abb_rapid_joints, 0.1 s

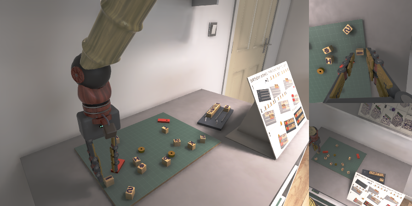R joints -11 33 28 77 -1 41 27, 669 124 70, 0 -1 -100, 27 96 -1, 34. Torso joints 244. Base. Camera 307 345 445, 59 -70 -40, -77 -64 -1
MoveAbsJ [-11.1,33.4,27.7,77.3,-0.6,41.1,27.2], vmax, fine, tool0;
g_MoveTo 33.6;
Set_torso [244.3];
Set_base [0.0,0.0,0.0];

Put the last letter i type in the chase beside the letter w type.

MoveAbsJ [-11.1,33.8,26.9,78.0,-0.6,41.0,27.2], vmax, fine, tool0;
Set_base [0.2,0.0,0.0];
